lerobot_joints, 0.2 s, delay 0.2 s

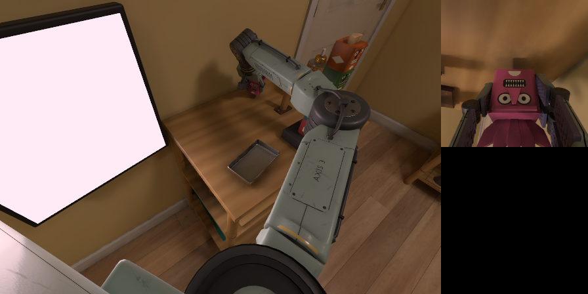R joints 14 99 -92 69 69 -77 66, 949 203 60, 54 -8 -84, 14 99 0, 53. Torso joints 558. Base. Camera 227 33 504, 60 27 -76, 42 -91 0
{"j1.pos": 13.8, "j2.pos": 98.9, "j3.pos": -91.8, "j4.pos": 68.6, "j5.pos": 69.0, "j6.pos": -77.1, "j7.pos": 66.0, "grip.pos": 44, "t1.pos": 557.9, "forward.pos": 0.0, "left.pos": 0.0, "turn_left.pos": 0.0}

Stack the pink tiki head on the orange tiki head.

{"j1.pos": 21.6, "j2.pos": 106.8, "j3.pos": -86.4, "j4.pos": 77.5, "j5.pos": 75.7, "j6.pos": -83.2, "j7.pos": 65.7, "grip.pos": 37, "t1.pos": 557.3, "forward.pos": 0.1, "left.pos": 0.0, "turn_left.pos": 0.0}
